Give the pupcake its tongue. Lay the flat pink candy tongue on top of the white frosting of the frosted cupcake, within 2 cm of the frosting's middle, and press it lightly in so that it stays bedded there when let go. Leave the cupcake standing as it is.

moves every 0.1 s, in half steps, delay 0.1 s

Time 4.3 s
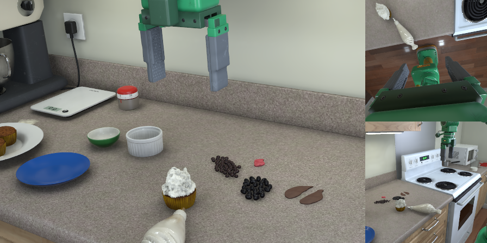C521 R496561448502600500580499440094e436493416

hold
R502506509503498500500
R507518523504496499500
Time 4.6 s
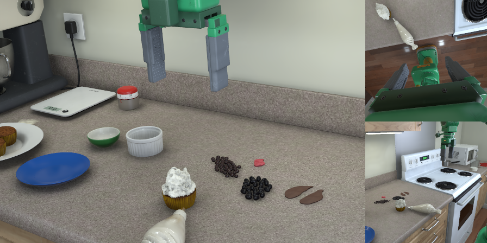C521 R496561448502600501580499440094e436493416

R514532544507494499500
R519542560512492498500
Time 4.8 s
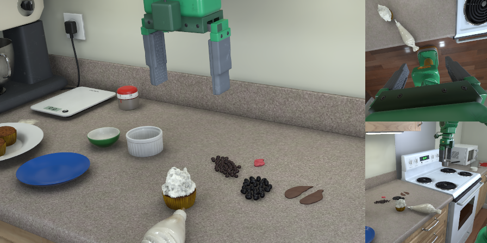C521 R497563451502600502581500442094e437494416

R523550573513490497500
R526554583513490497494
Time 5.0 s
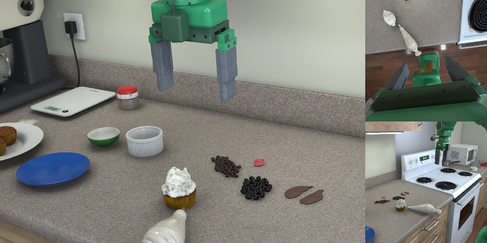C521 R500568459502600507583502445094e440496419

R528554589513490497500
R528554592515490495486
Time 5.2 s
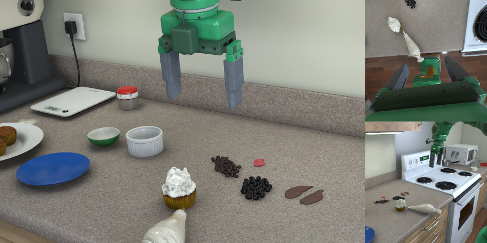C521 R503575468502599511586504448088e444498423

R528550592515490495500
R530550593515490495492
